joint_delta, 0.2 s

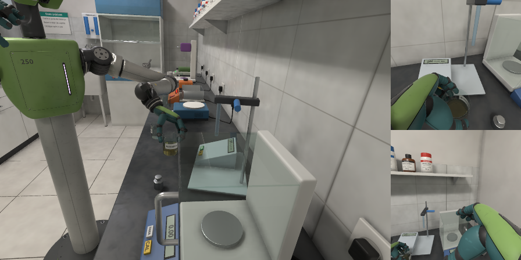R joints 65 26 -11 115 69 -87 48, 506 -90 474, 13 72 -68, 87 24 42, 96, tips 15 -12 123, 21 106 124, 4 106 125, -13 107 122, -28 104 102. L joints 41 64 -51 127 23 -80 123, 539 283 127, 48 -35 -80, -59 -81 0, 55, tips 15 -10 124, 21 -79 125, 4 -81 125, -13 -76 121, -27 -76 109. Camera 1103 -111 469, -68 62 -40, 66 75 4

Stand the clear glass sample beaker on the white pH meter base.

L535433480451462409538485t499482498i500509499m500507499r500502500l500500500
